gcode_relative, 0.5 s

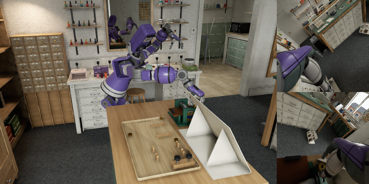R 662 -460 996, 0 0 -100, 99 -17 0, 22, tips 8 19 124, 15 69 126, 6 43 74, -10 40 66. L 400 379 1207, 0 0 -100, -94 -34 0, 96, tips 15 12 123, 21 -106 124, 4 -106 125, -13 -107 122. Base. Camera 681 -1717 1580, -29 88 -37, 95 30 -2

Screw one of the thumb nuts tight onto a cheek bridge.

T1 G91 G1 X-17.1 Y-10.9 Z0.0 A0.0 B0.0 C0.0 S15.3
T1 M100 (thumb) 0.3 0.4 0.1
M100 (base) 0.0 0.2 0.1
